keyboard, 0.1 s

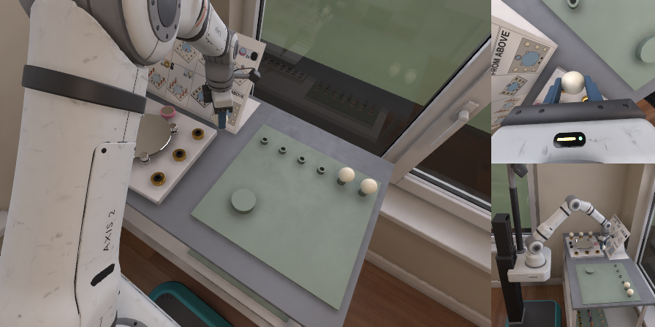R -29 537 522, 1 100 1, 23 1 -97, 43. Base. Camera 671, 7 82 56, 100 -8 0

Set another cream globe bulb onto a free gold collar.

> a18 f5 w5 q4 x10
